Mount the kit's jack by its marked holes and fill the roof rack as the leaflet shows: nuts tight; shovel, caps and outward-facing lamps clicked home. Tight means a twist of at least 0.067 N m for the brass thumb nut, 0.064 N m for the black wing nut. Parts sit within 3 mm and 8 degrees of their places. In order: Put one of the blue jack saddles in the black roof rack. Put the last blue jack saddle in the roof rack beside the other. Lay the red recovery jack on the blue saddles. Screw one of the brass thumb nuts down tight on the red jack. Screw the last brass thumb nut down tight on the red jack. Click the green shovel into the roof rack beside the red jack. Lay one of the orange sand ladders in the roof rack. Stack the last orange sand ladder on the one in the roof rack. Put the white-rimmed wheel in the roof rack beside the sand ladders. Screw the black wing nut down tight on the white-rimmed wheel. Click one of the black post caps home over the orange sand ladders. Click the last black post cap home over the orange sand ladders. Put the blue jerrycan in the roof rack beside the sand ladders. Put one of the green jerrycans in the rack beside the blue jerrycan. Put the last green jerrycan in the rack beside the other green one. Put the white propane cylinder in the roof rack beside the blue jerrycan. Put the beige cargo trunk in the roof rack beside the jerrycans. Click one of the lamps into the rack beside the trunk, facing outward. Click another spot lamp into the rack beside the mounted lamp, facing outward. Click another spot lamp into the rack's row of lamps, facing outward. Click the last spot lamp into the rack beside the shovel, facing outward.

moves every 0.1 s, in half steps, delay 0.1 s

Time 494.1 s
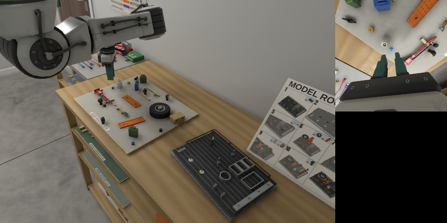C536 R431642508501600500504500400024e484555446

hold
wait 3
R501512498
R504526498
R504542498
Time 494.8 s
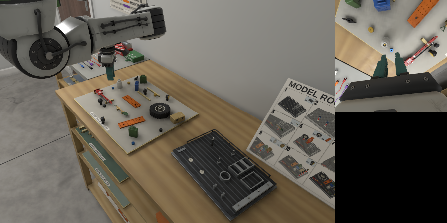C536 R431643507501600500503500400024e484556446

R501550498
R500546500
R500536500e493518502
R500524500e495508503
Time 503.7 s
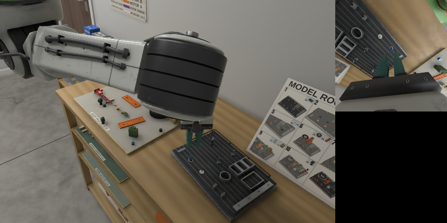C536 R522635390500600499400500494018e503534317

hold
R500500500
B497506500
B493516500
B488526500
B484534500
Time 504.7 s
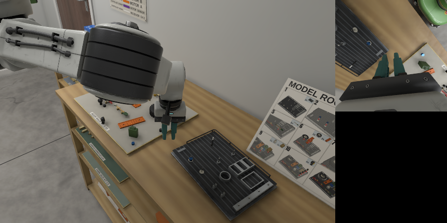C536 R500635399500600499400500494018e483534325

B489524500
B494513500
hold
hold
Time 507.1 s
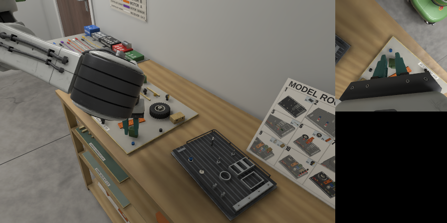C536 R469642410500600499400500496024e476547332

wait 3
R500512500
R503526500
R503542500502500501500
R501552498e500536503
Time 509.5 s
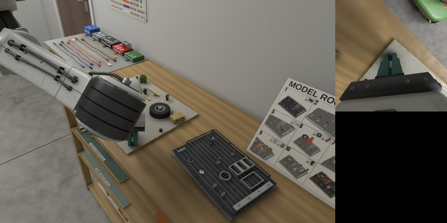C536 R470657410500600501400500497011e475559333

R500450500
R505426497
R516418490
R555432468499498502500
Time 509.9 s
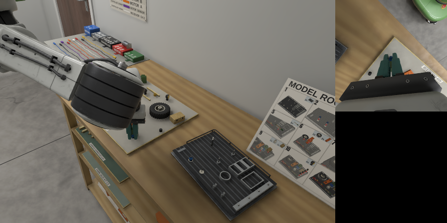C536 R471645409500600501400500497011e475551332

R594456447
R619476434500498500500
R625486431e481456486
R626492430500498500500
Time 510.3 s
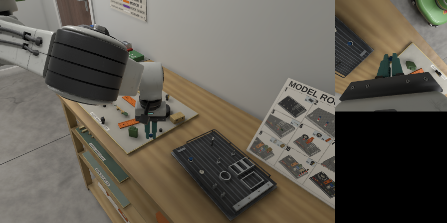C536 R490637399500600500400500495011e471536327

R629492429500498500500
R627492428
R622498431e509512508
R599522445e518528516
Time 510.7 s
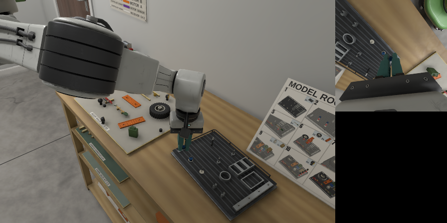C536 R518635384499600501400499494011e470533326

R570546460e520542517
R537554479498498499500
R512544492
R500526500
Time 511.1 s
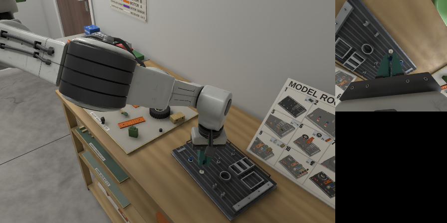C536 R531644377499600500400499494011e474541329

hold
hold
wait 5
R500502500
R500504500
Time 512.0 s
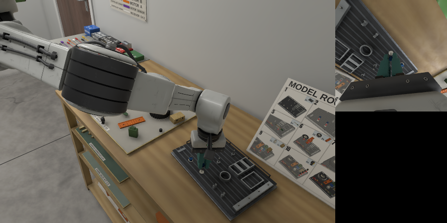C536 R530646377500600500400500493011e474543330

R500506500
R498506499
R498506499
R500506500
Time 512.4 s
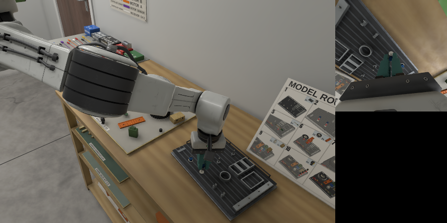C536 R531647377500600500400500493011e474544330

R500506500
R500508500
R498510499
R500510500
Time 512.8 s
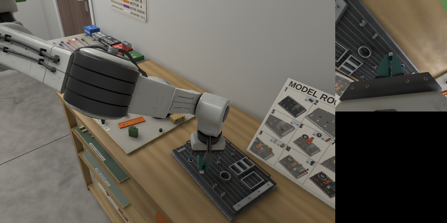C536 R531649377500600500400500493011e474545330

R500510500
R500510500
R500512500
R500510500
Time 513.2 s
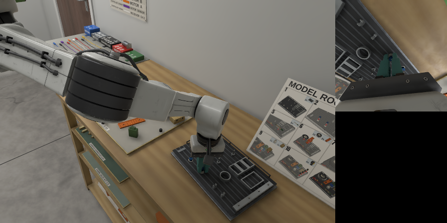C536 R531651377500600500400500493011e474547330

R500510500
R500506500
R500504500
hold
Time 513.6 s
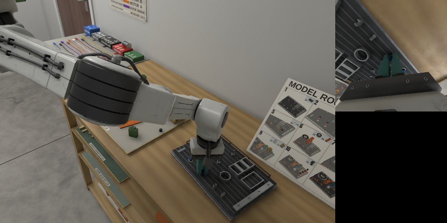C536 R531653377500600500400500493011e475548331

hold
R500502500500500500510
R500502500500500500507
hold
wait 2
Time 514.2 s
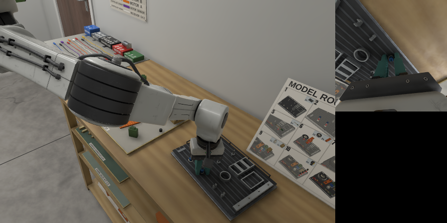C536 R531654377500600500400500493021e475549331

hold
hold
hold
R498476499
R497450500e495458496
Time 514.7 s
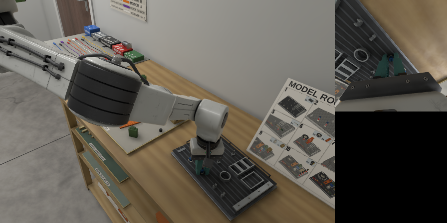C536 R530653377499600500400500493018e475549331

R497428503e492444493
R488422514500498500512e491440495
R460434542500492500500
R428464575500488500500
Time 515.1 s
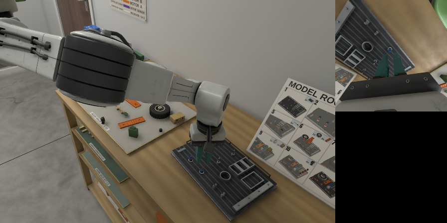C536 R529639379500600500400500492018e473538329

R411484595500484500500e507478514
R406498598500482500500e516486524
R404502600500482500500
R403502601502482501500
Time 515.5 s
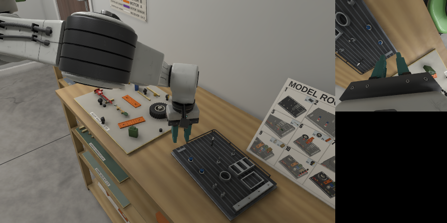C536 R510636398501600500402501480030e474533332

R403504601500482503500e533514547
R403504601499482502500e538516560
R403504601500482500500e540520573
R403502601502482501500e539526580
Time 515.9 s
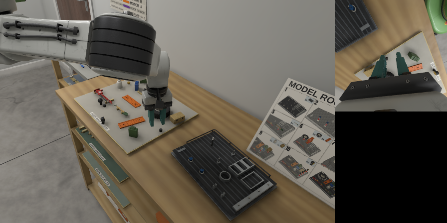C536 R489636419500600500405500468030e481535342

R406502601502482501500e538528590
R403504601500482500500e536532604
R403502601500482500500e531532613
R403502601500482500500e524532625
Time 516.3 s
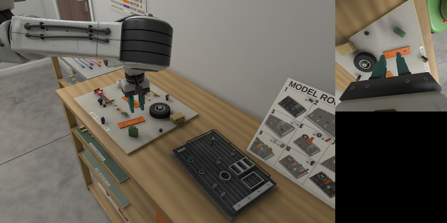C536 R468637440500600500410500456030e488541362

R404502600500482500500e517532629
R404504600500482500500e503534636
R404502600502484501500e492528637
R405502603502484501500e481526637
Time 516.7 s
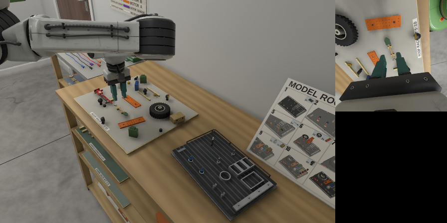C536 R448638461500600500417500444030e491548389

R404506600500482500500e468526640
R410508594500482500500e461526626
R436516566502488501500e467524586
R467522535502494501500
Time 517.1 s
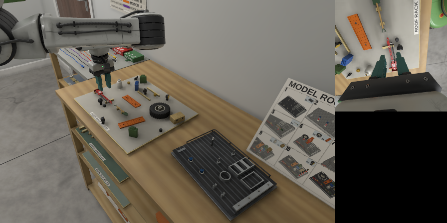C536 R428639481500600500424500435030e484553418

R489516512
hold
hold
R501500498
hold
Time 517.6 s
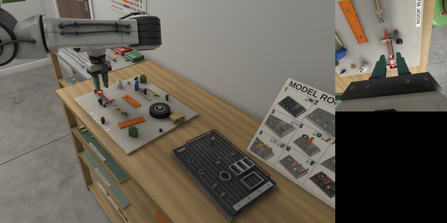C536 R426642483500600500425500434030e482556424

hold
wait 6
R500512500
R500526500
R500538500
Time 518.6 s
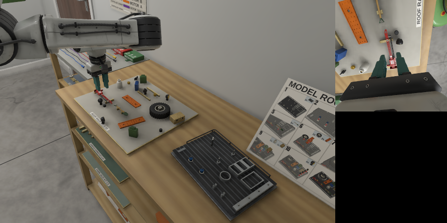C536 R426643483500600500425500434030e482557424

R500542500
R498540499
R498534499
R500522500
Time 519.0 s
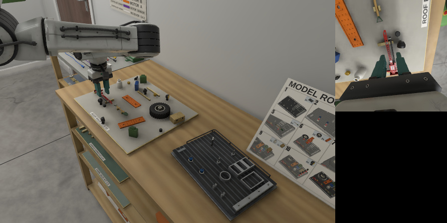C536 R426651483499600500425500434030e481563424

R500514500500502500478
R501508498
R500506500
R500502500e499496504
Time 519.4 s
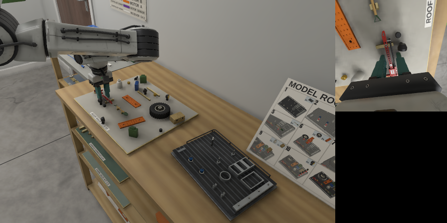C536 R426655483499600500425500434030e480566424

hold
hold
hold
hold
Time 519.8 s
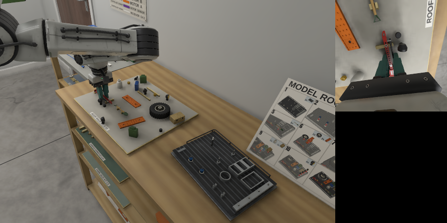C536 R426656483500600500425500434016e480565424

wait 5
R500476500
R501450498
R505428494
R515422483e518442476
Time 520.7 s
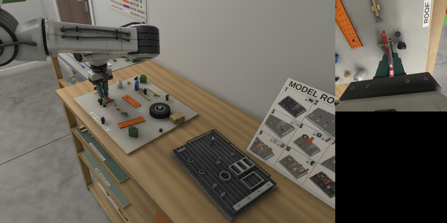C536 R426651483500600500425500434016e481562424

R545436452e530440439
R576460420500502500500e539450395
R593482403500504500500
R597492399500504500500
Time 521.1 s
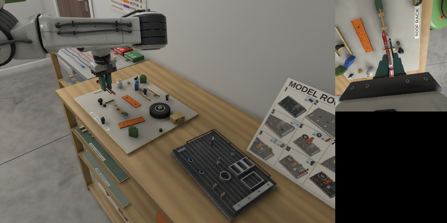C536 R435638474500600500424500435016e487551411

R598496397498504499500e515468362
R598498397498504499500e503464367
R597498399498504499500e493464369
R597496399500504500500e482464372
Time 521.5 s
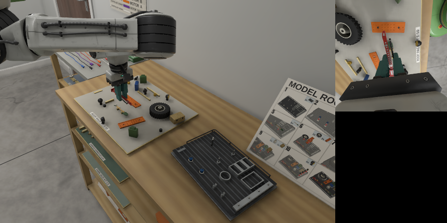C536 R456637453500600500423500437016e491544382

R597494396500504500500e473458383
R598496397500504500500
R598496397500504500500
R598496397498504499500
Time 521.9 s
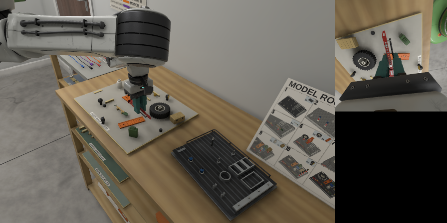C536 R477636432500600501421500439016e486537356

R598496397498506499500e463470430
R597496399e465472443
R598496397500504500500e467480450
R597496399500504500500e470490455
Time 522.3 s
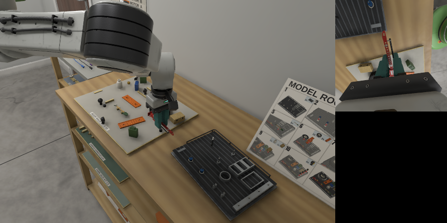C536 R498635411500600500419500442016e479531340

R597498399498504499500e476500463
R592506405498504499500e486514474
R568534429e498530487
R538558459e507546498
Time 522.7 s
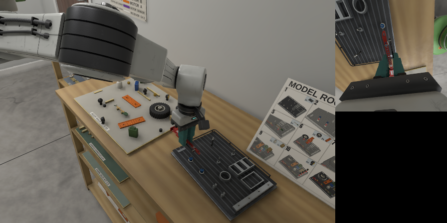C536 R519636390500600500417500444016e474531332

R516558485e510540506
R505544497
R500522500
hold
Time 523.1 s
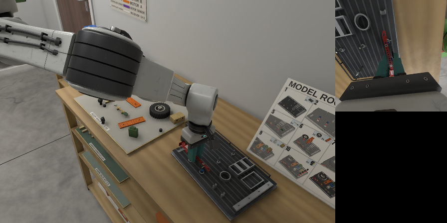C536 R524647385500600500417500444016e476539333

R499500502
hold
R500500500
hold
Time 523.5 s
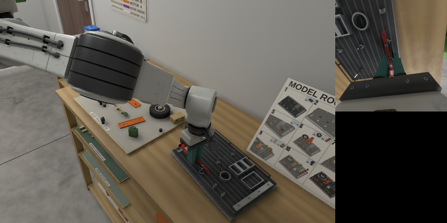C536 R524648385500600500417500444016e476540333

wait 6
R500500500
R500502500
R500504500
R500506500
R500506500
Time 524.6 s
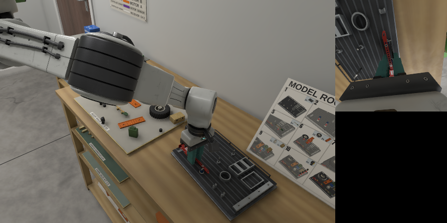C536 R524648385500600500417500444016e476540333

R500506500
R500506500
R498508499
R497510500
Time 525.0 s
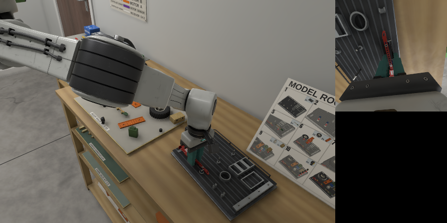C536 R524650385500600500417500444016e476541333

R499512502
R500512500
R500508500
hold
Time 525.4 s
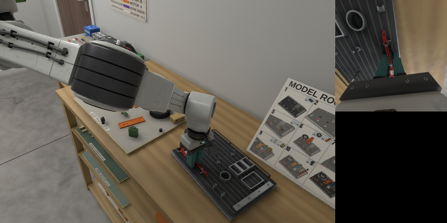C536 R524653385500600500417500444016e476543333

hold
R500500500500500500510
R500500500500500500509
hold
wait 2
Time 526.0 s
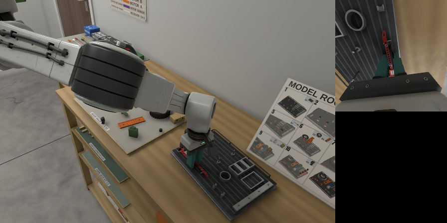C536 R524653385500600500417500444022e476544333

R500500500
hold
hold
R500476500
R499450502
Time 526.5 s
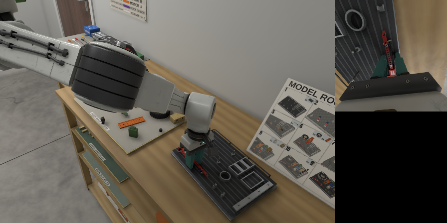C536 R524653385500600500417500444025e476544333

R495428506e491446495
R487422521e493440502
R468440560500498500500e504454517
R450468600502496501500e521476540
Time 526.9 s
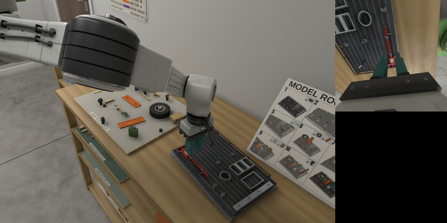C536 R522638388501600500417500444025e475534332

R437490623502494501500e532490555
R434498626500494500500
R433502628500494500500
R434502626500494500500e539516582
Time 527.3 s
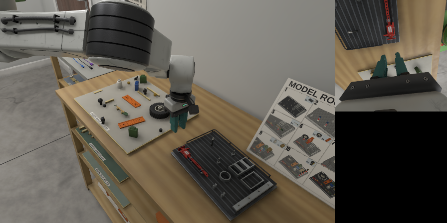C536 R509636413500600500419500441025e480531343

R433504625500494500500e537514588
R434502626500492500500e535522597
R433502625502492501500e529526603
R434502626502494501500e523520610
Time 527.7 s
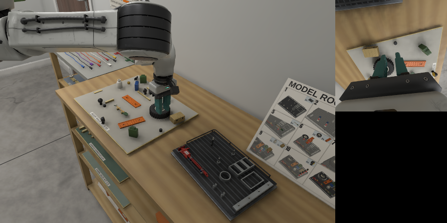C536 R494636439500600500422500437025e488535361

R434502626500494500500
R433502628500494500500
R434502626500494500500e501526620
R433502625502494501500e491520622
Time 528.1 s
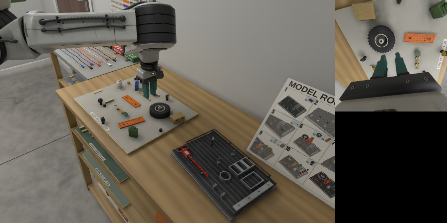C536 R480637466500600500425500434025e491540386

R433502625502494501500e481518625
R434502626500494500500e472524622
R434502626501494498500
R434502626501494498500e454522622
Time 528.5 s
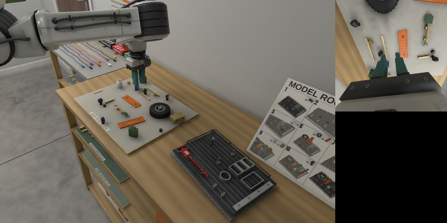C536 R465638492500600500428499430025e487545412

R433504625500494500500e442522617
R438506619500494500500e436524609
R457518582e450526576
R477522544503498500500
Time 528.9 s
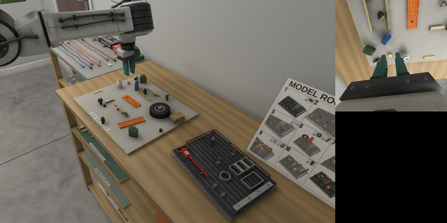C536 R452639517499600499431499427025e475550437

R492518515503498500500
hold
hold
hold
hold
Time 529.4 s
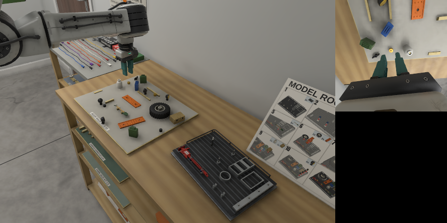C536 R450642520500600500432500427025e471553442

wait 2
R500512500
R501526498
R500540497
R498544499
